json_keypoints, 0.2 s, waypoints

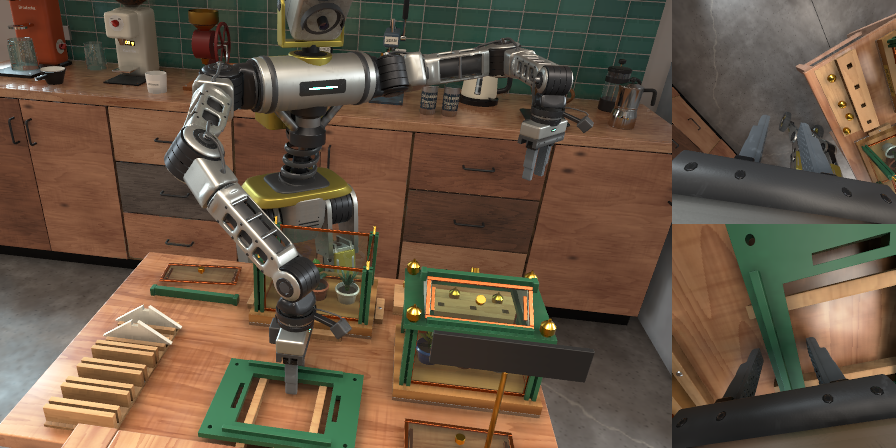R 537 -254 20, 0 0 -100, 81 -58 0, 56. L 419 391 280, 0 0 -100, 20 -98 0, 36. Base. Camera 1246 -579 735, -78 43 -46, 46 88 5
{"right": {"points": [536.7, -253.9, 140.1, 505.7, -231.7, 20.1, 567.7, -276.0, 20.1]}, "left": {"points": [419.5, 390.7, 400.4, 424.8, 363.1, 280.3, 413.8, 418.5, 280.4]}, "base": [0.0, 0.0, 0.000]}

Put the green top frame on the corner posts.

{"right": {"points": [536.9, -254.5, 140.3, 528.4, -248.3, 20.4, 544.9, -260.0, 20.3]}, "left": {"points": [420.1, 391.0, 400.5, 424.6, 363.2, 280.5, 414.2, 418.7, 280.6]}}
